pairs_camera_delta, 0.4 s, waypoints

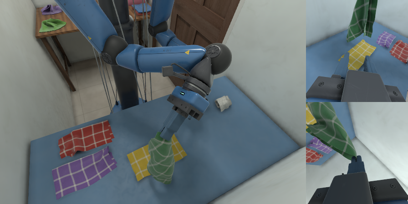R 33 81 385, -54 84 5, 36 29 -89, 2. L 132 49 625, -48 87 -15, -86 -42 29, 41. Base. Camera 1444, 2 -61 -79

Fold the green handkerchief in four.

R: rotation rx=+0.0 ry=-0.1 rz=+0.0 grip=-1 | L: position x=-20 y=+23 z=-16 rotation rx=-2.9 ry=+1.1 rz=+5.1 grip=-3 | base forward=+0 left=+0 turn_left=+0.0
